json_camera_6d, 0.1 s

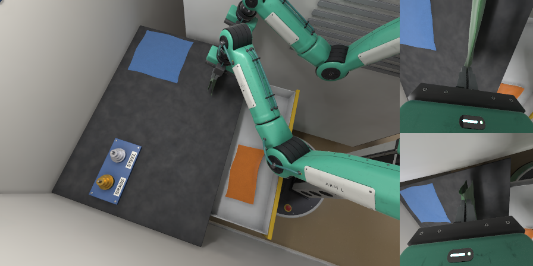R 131 -397 799, -22 21 95, 90 41 12, 2. L 59 -225 744, -21 21 96, 90 41 10, 3. Base. Camera 1606, 0 -30 -96
{"right": {"position": [0.131, -0.397, 0.799], "rotation": [0.369, -0.888, 0.276, 0.903, 0.412, 0.118], "gripper": 0.002}, "left": {"position": [0.059, -0.225, 0.744], "rotation": [0.372, -0.887, 0.273, 0.905, 0.412, 0.105], "gripper": 0.003}, "base": [0.000, 0.000, 0.000]}

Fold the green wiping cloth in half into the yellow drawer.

{"right": {"position": [0.149, -0.376, 0.792], "rotation": [0.361, -0.889, 0.283, 0.898, 0.413, 0.153], "gripper": 0.003}, "left": {"position": [0.078, -0.204, 0.738], "rotation": [0.364, -0.888, 0.280, 0.900, 0.413, 0.140], "gripper": 0.003}, "base": [0.000, 0.000, 0.000]}
